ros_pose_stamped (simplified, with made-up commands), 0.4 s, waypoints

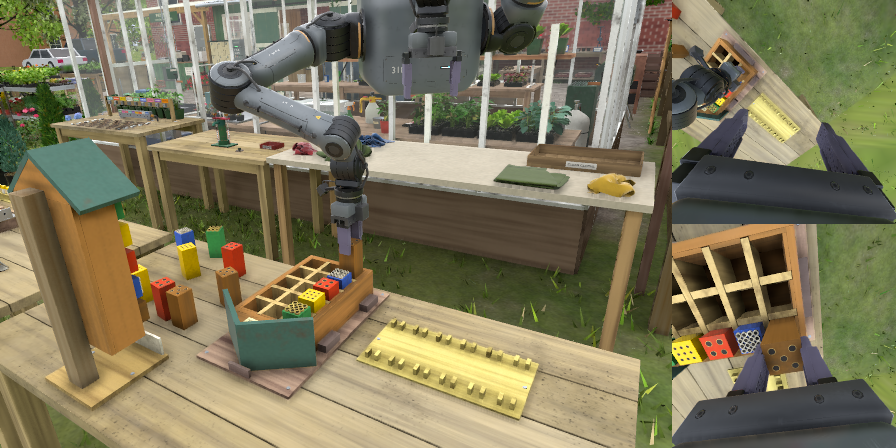R 327 -232 165, 0 0 -100, -82 58 0, 43. L 318 -40 527, 0 0 -100, 0 100 0, 94. Base. Camera 1383 -300 657, -93 3 -38, 5 100 -5
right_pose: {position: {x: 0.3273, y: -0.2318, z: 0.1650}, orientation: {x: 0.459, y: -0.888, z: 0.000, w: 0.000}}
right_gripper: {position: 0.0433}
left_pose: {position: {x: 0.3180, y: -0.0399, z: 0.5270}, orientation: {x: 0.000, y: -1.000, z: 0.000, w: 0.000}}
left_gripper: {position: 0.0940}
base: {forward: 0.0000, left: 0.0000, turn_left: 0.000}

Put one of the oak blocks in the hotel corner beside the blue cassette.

right_pose: {position: {x: 0.3270, y: -0.2319, z: 0.1440}, orientation: {x: 0.459, y: -0.888, z: 0.000, w: -0.001}}
right_gripper: {position: 0.0336}
base: {forward: 0.0000, left: 0.0001, turn_left: 0.000}
